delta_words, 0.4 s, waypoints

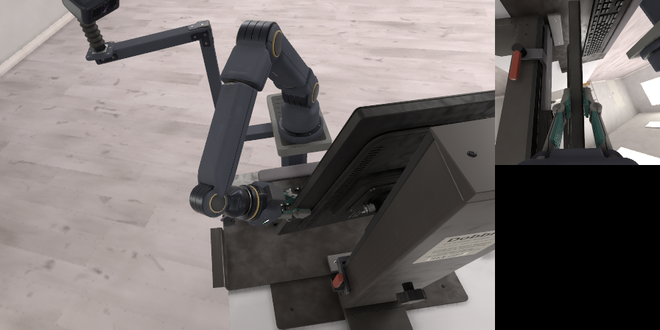R 40 616 431, 69 64 34, -21 -26 94, 19. Camera 959, -8 74 67, 99 11 0

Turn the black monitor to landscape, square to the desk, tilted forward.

R left 3 up 52 near 6 tipnear 3 ccw 2 tipleft 17 close 18
